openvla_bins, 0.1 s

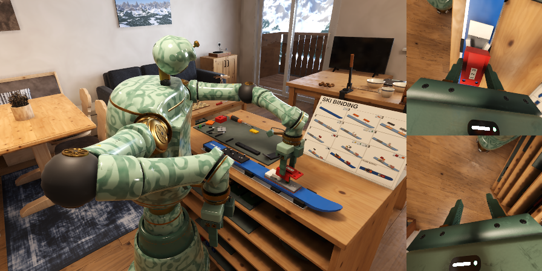R 36 259 659, 4 90 44, 29 -43 85, 54. L 326 131 957, 2 90 44, 79 -28 54, 49. Base. Camera 653, -4 -90 -44

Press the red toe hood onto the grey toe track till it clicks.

128 128 128 128 128 128 125 128 128 128 128 128 128 91 128 128 128
